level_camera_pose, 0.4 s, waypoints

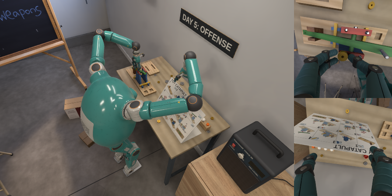R 254 866 887, -1 100 0, -64 0 77, 126, tips 0 -75 146, 12 74 147, -12 74 147. L -97 1024 1269, -1 100 2, 54 2 -84, 24, tips 0 21 145, 12 -21 146, -12 -20 146. Base. Camera 1204, 0 75 66, 100 1 0
R564716472499600500436500577126t500500500i500500500m500500500 L476756567499600502554502416024t500500500i500500500m500500500 B500500500

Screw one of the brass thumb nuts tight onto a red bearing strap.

R564717472500600500436500577126 L476756568498600500600502496025t500501500m500499500
